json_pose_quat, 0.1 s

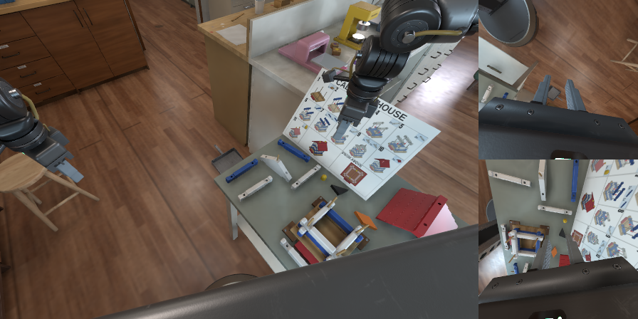R 459 -374 272, 0 0 -100, 75 -66 0, 30. L 465 326 271, 0 0 -100, 65 76 0, 30. Base. Head -12 54. Camera 122 -15 692, 58 -12 -81, -21 -98 0
{"right": {"position": [0.459, -0.374, 0.272], "rotation": [0.001, 0.910, 0.414, 0.000], "gripper": 0.030}, "left": {"position": [0.465, 0.326, 0.271], "rotation": [0.002, -0.348, -0.937, 0.002], "gripper": 0.030}, "base": [0.000, 0.000, 0.000], "head": [-0.209, 0.942]}

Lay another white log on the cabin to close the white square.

{"right": {"position": [0.459, -0.375, 0.272]}, "left": {"position": [0.465, 0.325, 0.272]}, "base": [0.000, 0.000, -0.123]}
